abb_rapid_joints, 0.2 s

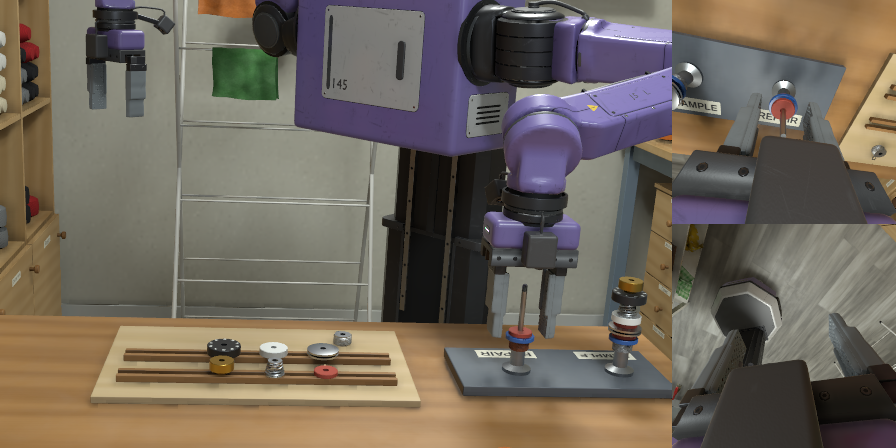R joints 170 -16 -25 131 41 -57 -25, 362 -340 219, 0 0 -100, 0 -100 0, 94. L joints 84 99 82 121 -69 -93 97, 365 443 70, 0 0 -100, 73 -68 0, 48. Torso joints 760. Base. Camera 1221 926 420, -72 -65 -25, -68 73 5
T_ROB_R: MoveAbsJ [169.5,-16.5,-24.6,131.2,41.2,-57.0,-25.1], vmax, fine, tool0;
T_ROB_R: g_MoveTo 94.0;
T_ROB_L: MoveAbsJ [84.0,99.4,82.0,120.7,-68.8,-92.6,96.7], vmax, fine, tool0;
T_ROB_L: g_MoveTo 48.2;
Set_torso [760.2];
Set_base [0.0,0.0,0.0];

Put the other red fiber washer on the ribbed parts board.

T_ROB_L: g_MoveTo 8.2;
